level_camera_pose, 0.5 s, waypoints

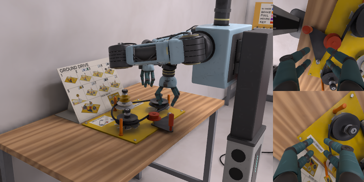R 72 466 1621, 1 100 1, 29 0 -96, 25, tips 19 -21 131, 19 21 131, -19 21 131, -19 -21 131. L 159 473 1333, 0 100 2, -97 0 26, 42, tips 18 29 131, 19 -29 131, -19 -29 131, -19 29 131. Base. Camera 608, 1 30 95, 100 -2 0
R518616655501600501529500404025t500500500i500500500m500500500r500500500 L540618583500600502403500526042t500500500i500500500m500500500r500500500 B500500500

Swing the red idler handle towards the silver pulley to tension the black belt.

R524610666500600500529500404026t500499501i500501500r500499500 L545619570500600499400500507042
